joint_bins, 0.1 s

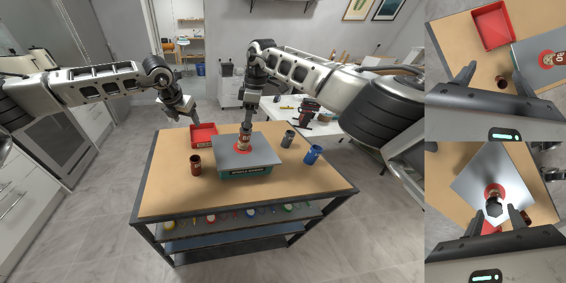R joints 96 -1 -86 37 -89 97 137, 581 -31 242, 0 0 -100, -99 14 0, 52. L joints 96 47 -91 97 -102 72 40, 554 194 231, 43 -10 -90, -23 -97 0, 79. Torso joints 450. Base. Head 11 40. Camera 124 16 513, 75 14 -64, 18 -98 0

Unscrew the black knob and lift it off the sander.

125 130 127 132 127 125 134 120 128 128 128 128 128 128 128 184 128 128 128 128 128 128
